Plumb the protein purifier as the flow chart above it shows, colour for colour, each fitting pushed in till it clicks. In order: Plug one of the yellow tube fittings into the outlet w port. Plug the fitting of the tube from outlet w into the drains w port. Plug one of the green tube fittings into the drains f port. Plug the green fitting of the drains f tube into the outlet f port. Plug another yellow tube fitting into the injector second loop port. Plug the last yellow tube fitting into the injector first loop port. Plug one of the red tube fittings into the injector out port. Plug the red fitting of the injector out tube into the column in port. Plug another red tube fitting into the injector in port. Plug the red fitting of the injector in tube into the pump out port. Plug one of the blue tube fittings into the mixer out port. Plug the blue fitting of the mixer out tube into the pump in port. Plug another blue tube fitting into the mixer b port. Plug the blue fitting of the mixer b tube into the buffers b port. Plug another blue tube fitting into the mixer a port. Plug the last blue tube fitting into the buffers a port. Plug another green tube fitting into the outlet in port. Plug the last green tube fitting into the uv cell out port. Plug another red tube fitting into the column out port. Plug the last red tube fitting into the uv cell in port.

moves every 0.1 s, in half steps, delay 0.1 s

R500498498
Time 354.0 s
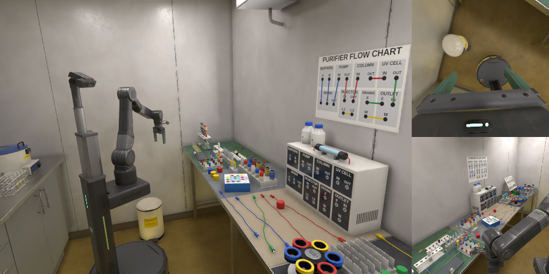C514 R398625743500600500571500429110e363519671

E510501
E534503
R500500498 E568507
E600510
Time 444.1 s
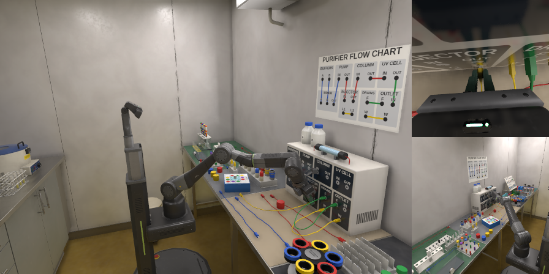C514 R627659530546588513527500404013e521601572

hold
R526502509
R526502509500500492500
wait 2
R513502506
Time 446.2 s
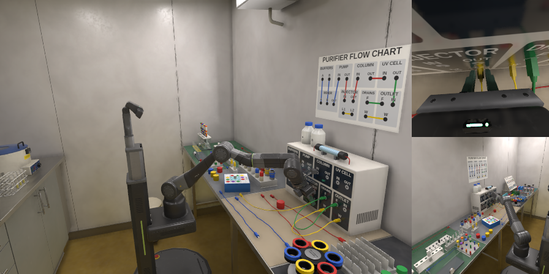C514 R627660530550586514527500404023e519599572

hold
R492488500
R482474497
R465454492
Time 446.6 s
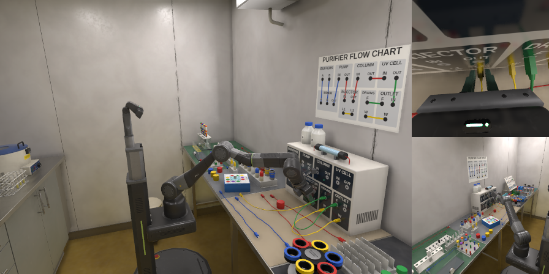C514 R626658530550586514527500404023e519598572

R449438490500498500503
R433420496500492500500
R422412503500486500500
R416412520499474502500
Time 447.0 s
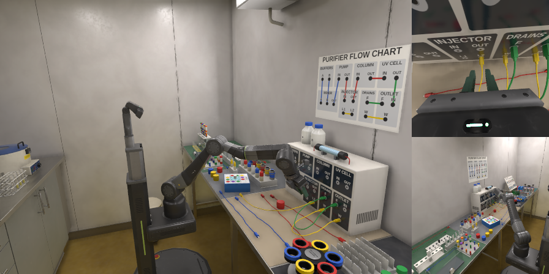C514 R615644528550585515530500405023e511589573

R416416539499462502500
R417418554499450502500
R416420562499444502500
R417422566500442500500
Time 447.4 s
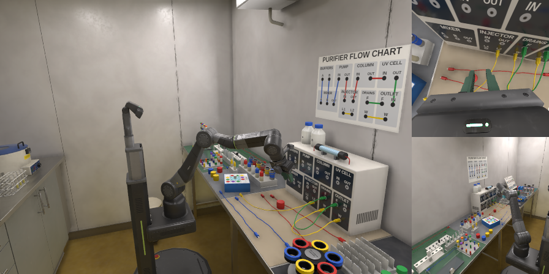C514 R597626537542586529557499418026e498578575

R417428568502442501500
R415446568501440502500
R415470568499440502500
R414504570499440502500
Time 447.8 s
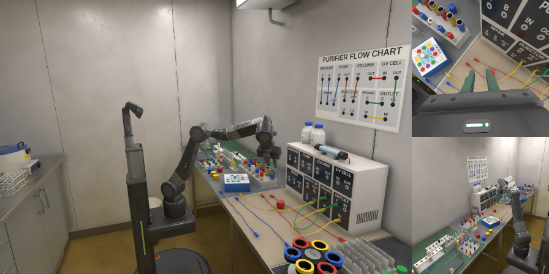C514 R579614550526586544586499449026e490572580

R412532571499438502500
R412550571499438502500
R412558569499438502500
R417564566500442500500
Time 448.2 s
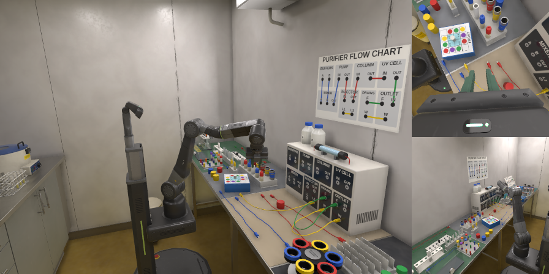C514 R561621565504587550600500492026e481566586

R426568558500450500500
R444574545499462502500
R462578531499474502500
R479572517500486500500
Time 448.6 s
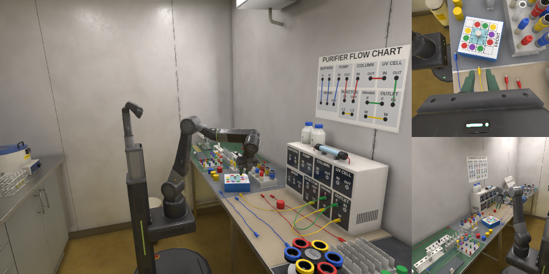C514 R547636576487586549597500525026e475563592

R490558507498494499500
R498538501
R500518500
R498506499500500500500
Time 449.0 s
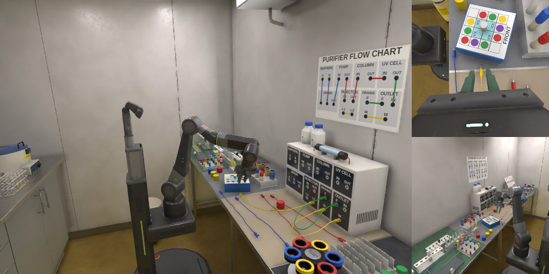C514 R545648577485587547596500530026e478564592

R498502501
hold
hold
hold
R498512501
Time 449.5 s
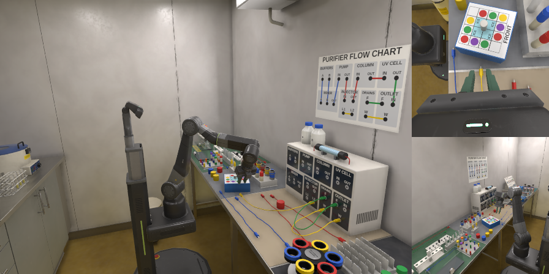C514 R545648577485587548596500530026e478564592

R497528503500502500500
R496544505500504500500
R496554505501504498500
R496558505501504498500
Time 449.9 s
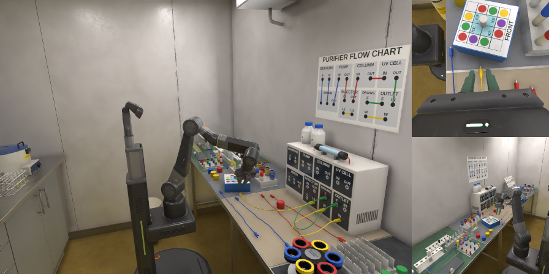C514 R545654578486587548596500528026e479565592

R496556505500504500500
R497548503
R497536503
R498522501
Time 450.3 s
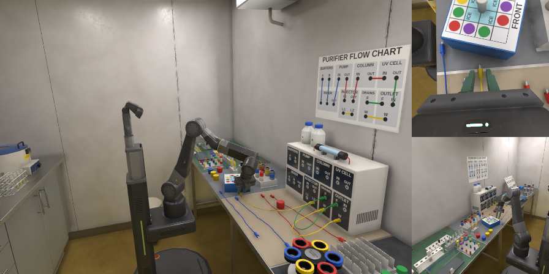C514 R545666578487586549597500526026e483567590

R499510502
hold
R498500501
R498498501500502500474
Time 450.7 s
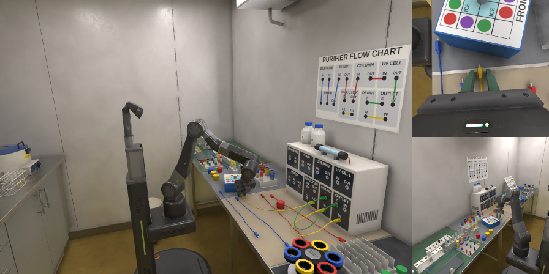C514 R545669578487586549597500526026e485567590

hold
hold
hold
hold
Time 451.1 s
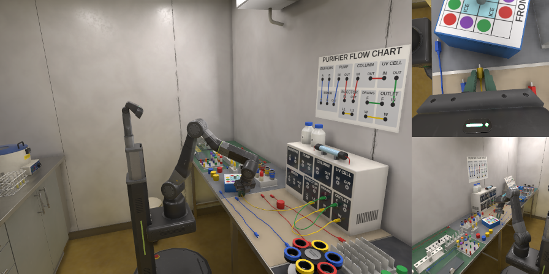C514 R544669578487586549597500525014e485567590

hold
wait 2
R498484501
R498466501
R498440501
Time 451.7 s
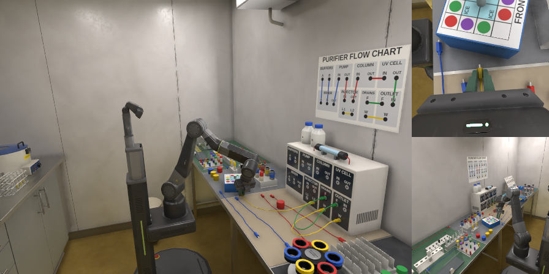C514 R544666578487586549597500525013e483566590

R498418501
R498400501
R500392500
R505388495500506500500
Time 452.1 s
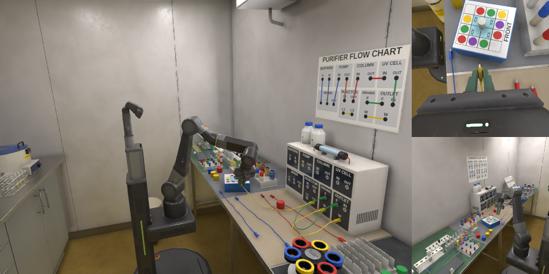C514 R544649578488587548597500525013e477564592

R515388492500512500500
R526390482500522500500
R539394473502530501500
R549404464502540499500
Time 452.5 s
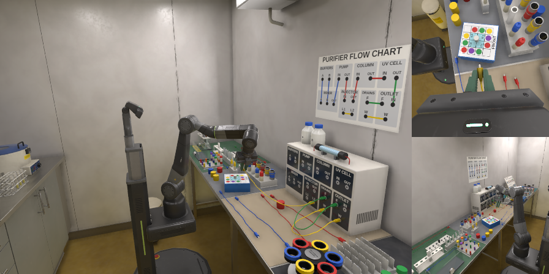C514 R549625575493587549599500513013e472562593

R557422458500546500500
R565448452500552500500
R572470450500556500500
R575486446501560498500
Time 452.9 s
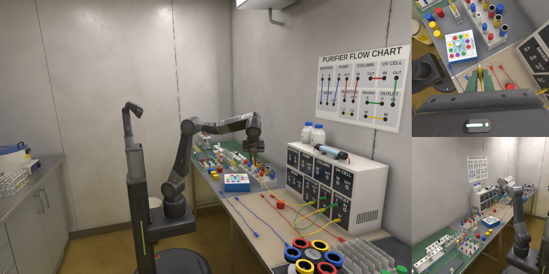C514 R562611566510587549598500479013e476564589

R575496446501562498500
R575500446498562499500
R576502444498560499500
R573514448499558498500
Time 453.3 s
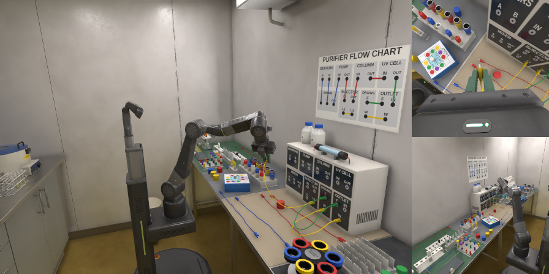C514 R581610553532587537575500434013e485568584

R570530451499556498500
R562554457500550500500
R554580461500544500500
R550602468498538499500
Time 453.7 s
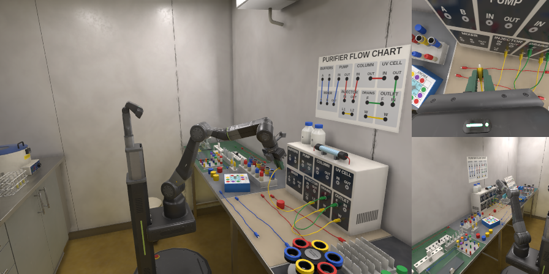C514 R593618544543587525549501413013e490571582

R546610476498532499500
R546614484498524499500
R550612493498516499500
R551598504498510499500
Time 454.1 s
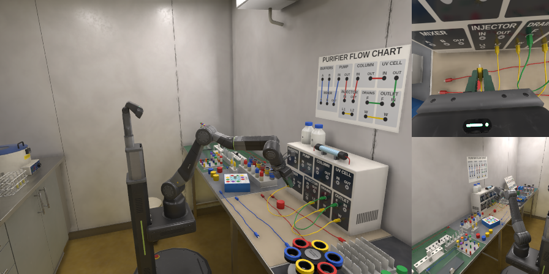C514 R604642539547587515529500404013e497576581

R549580511
R539554511
R528532510
R515514506
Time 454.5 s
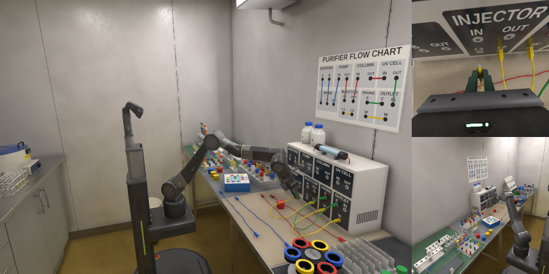C514 R615658541548587513527499404013e508585580

R507504504
hold
hold
hold
R508500502502502499500
